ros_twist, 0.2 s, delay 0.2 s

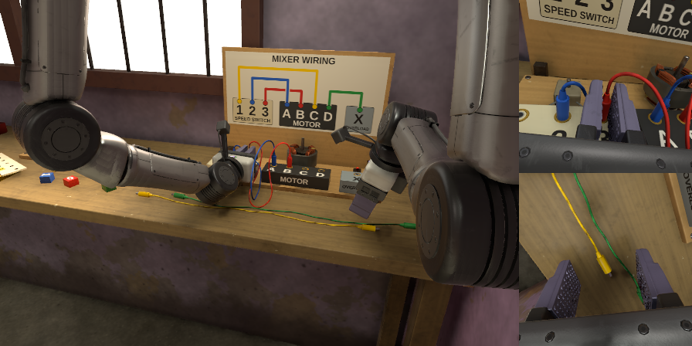R 268 -147 72, 20 28 -94, 98 -12 18, 60. L 380 165 70, 100 4 1, 4 -100 0, 11. Base. Camera -390 -216 421, 82 37 -43, 42 -91 0

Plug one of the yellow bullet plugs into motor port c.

right_twist: {linear: {x: 0.005, y: 0.007, z: -0.046}, angular: {x: -0.45, y: 0.22, z: 0.36}}
right_gripper: {position: 0.020}
left_twist: {linear: {x: 0.011, y: 0.001, z: 0.029}, angular: {x: -0.01, y: -0.06, z: -0.03}}
left_gripper: {position: 0.000}
cmd_vel: {linear: {x: 0.000, y: 0.000}, angular: {z: 0.00}}
